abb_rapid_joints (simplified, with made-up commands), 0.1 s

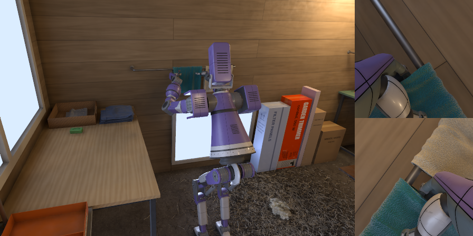R joints 87 15 -22 82 7 -43 111, 781 -119 332, 73 68 -1, 68 -73 0, 43, tips 15 18 124, 21 76 125, 4 76 125, -12 76 121. L joints 93 18 -35 78 8 -39 123, 788 76 332, 68 -73 0, -73 -68 0, 44, tips 15 -17 124, 21 -76 125, 4 -76 126, -13 -76 122. Torso joints 369. Base. Camera -1255 740 837, 87 -29 -40, -30 -95 2
T_ROB_R: MoveAbsJ [87.1,14.9,-22.3,82.0,7.2,-43.2,111.2], v10, fine, tool0;
T_ROB_R: g_MoveTo 43.2;
T_ROB_R: Set_thumb [15.0,17.9,124.1];
T_ROB_R: Set_index [20.8,76.0,125.2];
T_ROB_R: Set_middle [3.8,76.2,125.0];
T_ROB_R: Set_ring [-12.5,76.4,121.4];
T_ROB_L: MoveAbsJ [93.3,17.7,-35.4,77.5,8.2,-39.4,122.5], v10, fine, tool0;
T_ROB_L: g_MoveTo 43.9;
T_ROB_L: Set_thumb [15.1,-17.4,124.2];
T_ROB_L: Set_index [21.0,-76.3,125.2];
T_ROB_L: Set_middle [4.1,-76.3,125.5];
T_ROB_L: Set_ring [-12.7,-76.4,121.5];
Set_torso [368.6];
Set_base [0.0,0.0,0.0];

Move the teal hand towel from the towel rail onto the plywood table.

T_ROB_R: g_MoveTo 39.9;
T_ROB_R: Set_thumb [15.0,20.9,124.1];
T_ROB_R: Set_index [20.8,73.0,125.2];
T_ROB_R: Set_middle [3.8,73.2,125.0];
T_ROB_R: Set_ring [-12.5,73.4,121.4];
T_ROB_L: g_MoveTo 39.3;
T_ROB_L: Set_thumb [15.1,-21.4,124.2];
T_ROB_L: Set_index [21.0,-73.3,125.2];
T_ROB_L: Set_middle [4.1,-72.8,125.5];
T_ROB_L: Set_ring [-12.7,-73.4,121.5];
Set_base [-0.1,-0.1,0.0];
